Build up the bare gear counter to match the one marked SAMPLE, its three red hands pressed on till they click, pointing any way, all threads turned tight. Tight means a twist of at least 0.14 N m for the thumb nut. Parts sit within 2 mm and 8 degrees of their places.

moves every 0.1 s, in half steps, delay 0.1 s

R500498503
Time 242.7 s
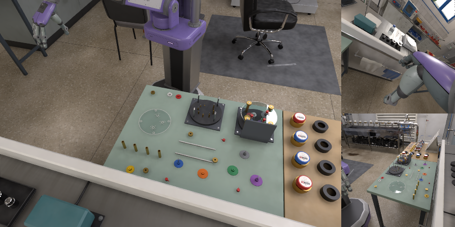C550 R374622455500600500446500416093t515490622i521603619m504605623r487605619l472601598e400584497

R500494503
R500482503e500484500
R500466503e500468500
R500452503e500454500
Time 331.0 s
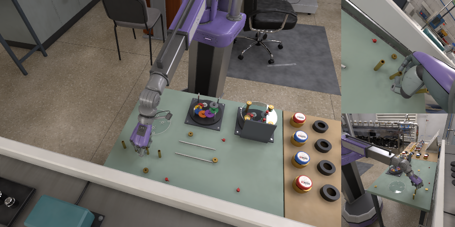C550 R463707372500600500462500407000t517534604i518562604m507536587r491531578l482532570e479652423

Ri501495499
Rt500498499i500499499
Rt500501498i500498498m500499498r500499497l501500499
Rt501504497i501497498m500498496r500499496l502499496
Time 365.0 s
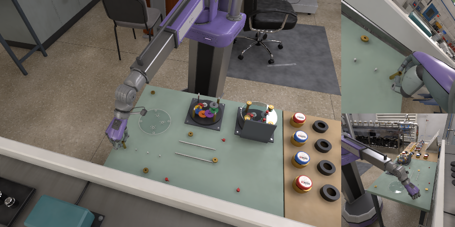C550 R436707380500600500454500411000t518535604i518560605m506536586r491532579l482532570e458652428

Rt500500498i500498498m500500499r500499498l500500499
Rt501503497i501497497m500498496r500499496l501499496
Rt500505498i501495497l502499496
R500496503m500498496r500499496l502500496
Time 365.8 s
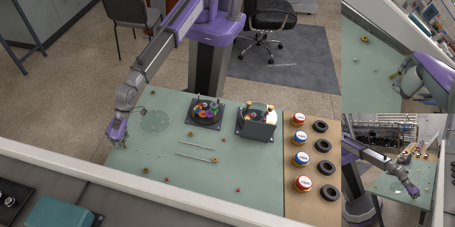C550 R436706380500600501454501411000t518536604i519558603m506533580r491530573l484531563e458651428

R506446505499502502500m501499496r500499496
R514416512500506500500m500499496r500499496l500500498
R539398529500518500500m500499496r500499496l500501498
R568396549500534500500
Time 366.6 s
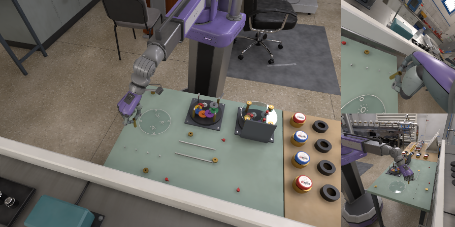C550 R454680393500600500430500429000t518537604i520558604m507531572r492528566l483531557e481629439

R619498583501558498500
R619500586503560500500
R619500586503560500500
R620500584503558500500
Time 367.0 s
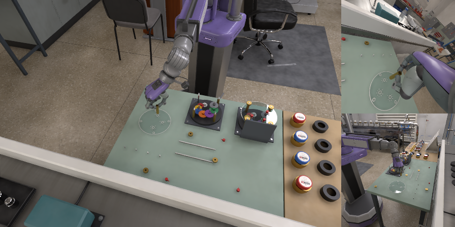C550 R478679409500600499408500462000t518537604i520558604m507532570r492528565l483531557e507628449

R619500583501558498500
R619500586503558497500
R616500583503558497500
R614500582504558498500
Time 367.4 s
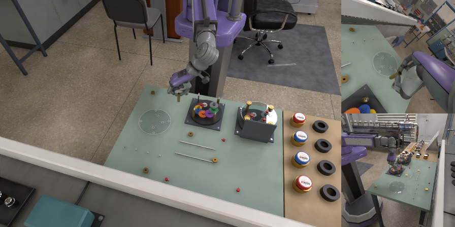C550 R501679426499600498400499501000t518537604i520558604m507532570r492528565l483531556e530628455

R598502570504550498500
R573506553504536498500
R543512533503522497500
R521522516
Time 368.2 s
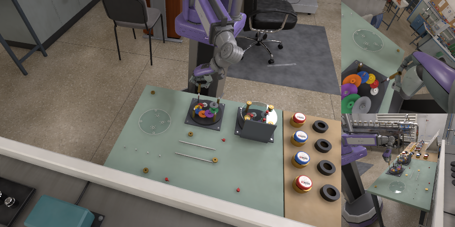C550 R524683441500600500407500538000t518537604i520558604m507532570r492528565l483531556e546631459

hold
hold
R499500502
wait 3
R497500500
R497504500
R497508503
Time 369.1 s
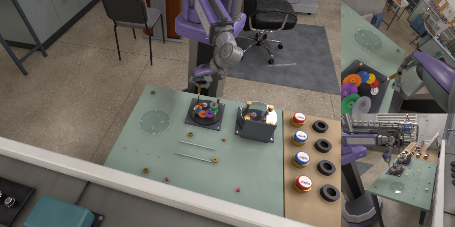C550 R524683441500600500407500538000t518537604i520558604m507532570r492528565l483531556e546631459

R497510503
R499510502
R500510500
R499508502
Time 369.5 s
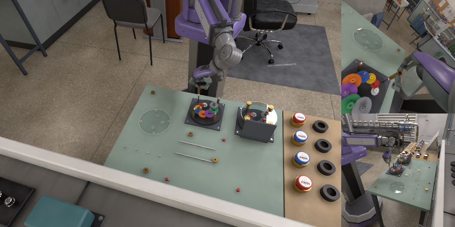C550 R523685441500600500407500538000t518537604i520558604m507532570r492528565l483531556e546633459

R499504502
hold
hold
hold
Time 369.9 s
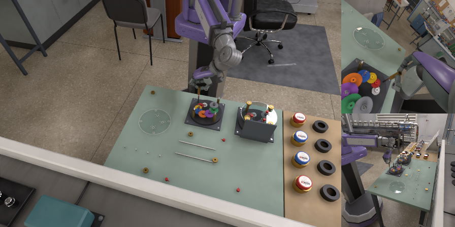C550 R523687441500600500407500538000t518537604i520558604m507532570r492528565l483531556e546634459

R499512502
R499528502
R499544502
R499548502
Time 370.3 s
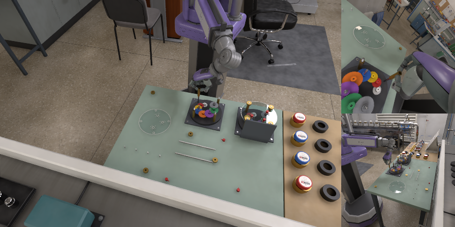C550 R523691441500600500407500538000t518537604i520558604m507532570r492528565l483531556e546636459

R497548503
R499540502
R499530502
R499518502
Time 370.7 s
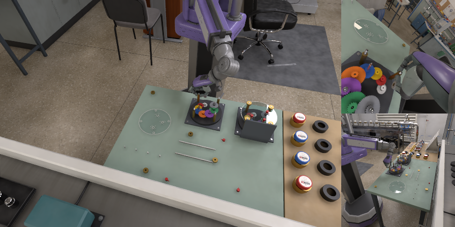C550 R523700441500600500407500538000t518537604i520558604m507532570r492528565l483531556e546644459

R499510502
hold
hold
hold
Rt501501499i500497499r500500499
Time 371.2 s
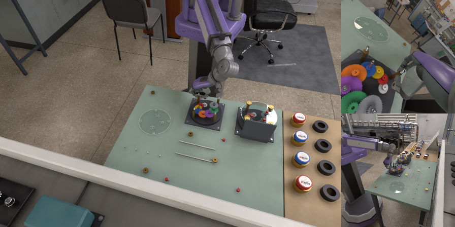C550 R523702441500600500407500538000t518537603i520558604m507532570r492528565l483531556e546646459

Rt500500499i500501500r500500499l500500499
Rt500499500r499500500l500500499
Rr499500500l500500501
Rt500498500i500501500r501500500l500500501
Rt500498500r501500500
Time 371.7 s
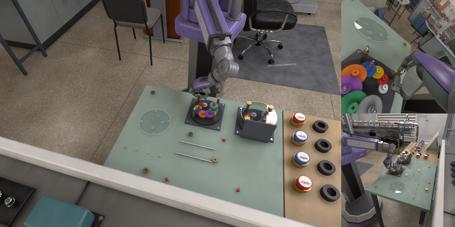C550 R523702441500600500407500538000t518536603i519560604m507532570r491528565l483531556e546646459

Rt499494501i499505501m500500501l500500501
Rt500495501i499505501m500501508r499501505l500499505
Rt500497500m500501511r499501506l500500509
Rm499503513l500501510
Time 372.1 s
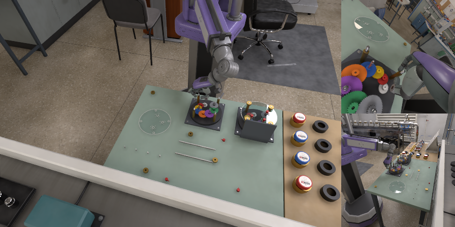C550 R523702441500600500407500538003t517530604i519564605m507532574r492528568l483530559e546646459

R499492502r500502506
R499480502m500503506r500502505l500501506
R493456499r500501503
R482426490m500501502r500501502
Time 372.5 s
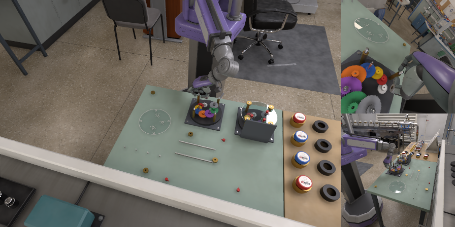C550 R523700441500600500407500538005t518530604i518565605m506536585r492531576l482531568e546645459

R461416474l500501502
R436426455500498500500r500500501l500501502
R412464436
R397512426499496502500
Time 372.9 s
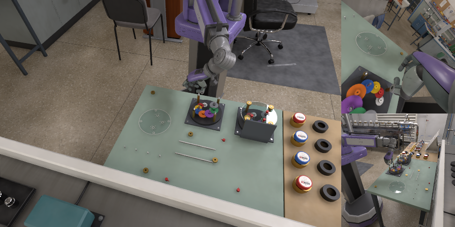C550 R515685435501600500407501537006t518530604i518565605m506536586r492531578l482532570e541634454

R391556421499496502500
R392584423499496502500
R402596430
R420596443499496502500
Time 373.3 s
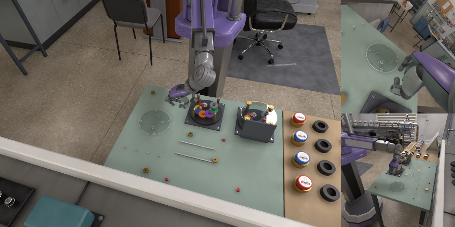C550 R494697419501600501406501535006t518530604i518565605m506536586r492531578l482532570e524640440

R444578461
R469552481
R488526495
hold
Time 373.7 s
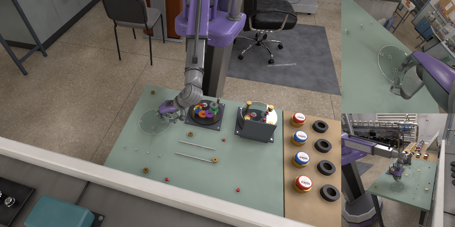C550 R484710412500600501406500534006t518530604i518565605m506536586r492531578l482532570e515654431

hold
hold
R500502500t500498500i499502500
R500506500t500495501i499505500
R499506502t499492502i498508500
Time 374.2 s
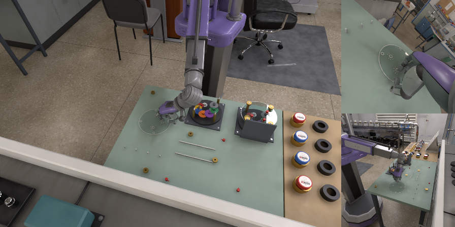C550 R484711412500600500406500534006t518530604i518566605m506536586r492531578l482532570e514655431

R499504502t499494501i499506500
R499504502t499497500
R499506502
R500506503
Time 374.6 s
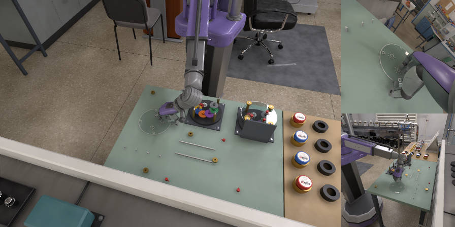C550 R484713412500600500406500534017t517522605i517573605m506536586r492531578l482532570e514656430

R500508503
R500508503
R499508502
hold
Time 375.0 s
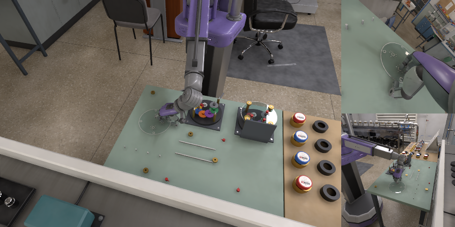C550 R484715412500600500406500534017t517523605i517573605m506536586r492531578l482532570e515658430

R499502502
R499502502
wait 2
Rt501504500i500497501
Rt501505499i501496500
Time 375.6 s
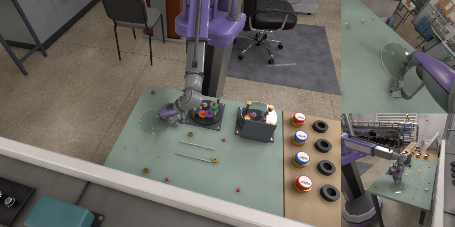C550 R484715412500600500406500534017t517523605i517573605m506536586r492531578l482532570e515659430

hold
Rt500502500i500495500
Rt500498500
hold
Ri501495499
Ri501495499
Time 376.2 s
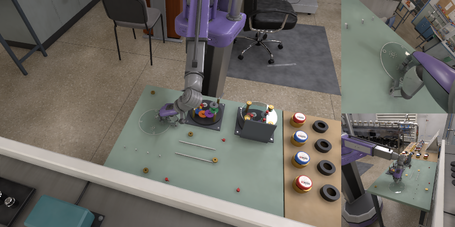C550 R484715412500600500406500534014t517524605i517569605m506536586r492531578l482532570e514658430

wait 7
Ri500498500
Rt500504499i500497499r500500499
Rt500507498i501494498m500499496r500499496l501499497
Rt500509497i501492496m500498496l502499496
Rm500498496r500499496
R496502502500502500500m500498496r500499496l502500496
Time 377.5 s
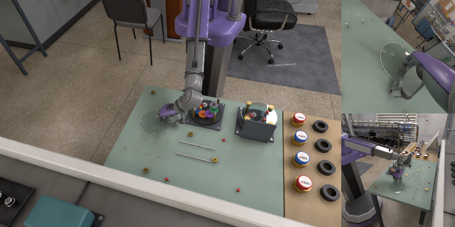C550 R484715412500600500406500534013t517524605i518569605m506535583r492531576l482531568e515658430

R492500503500508500500m500499496r500499496l501499496
R482500503500520500500i501493498m500499496r500499496l501499496
R470500501500536500500t501506498i501494498m500499496r500499496l501499496
R456500499500548500500t501505498m500499496r500499496l501500497
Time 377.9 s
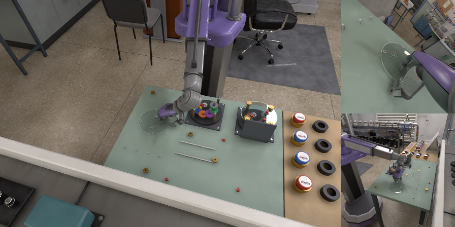C550 R483715412500600500408500539011t516525605i518568604m506533579r492529572l483530563e513659429

R446500501500558500500t501506497m500499496r500499496l500500497
R439500503500562497500i501493498m501499496r500499496
R434500506498564499500t501507497i501492498m501499496r500499496l500501498
R430500507500564500500m500500497r500500496
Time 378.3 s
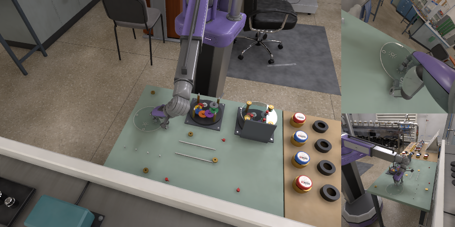C550 R473715412500600500428500570010t517525605i518568604m507532574r492528568l483530559e501659419

R427502510500566500500m500500497l500501499
R428502512501562498500
R434502514500558500500
R447502512500544500500m500501499r500501498
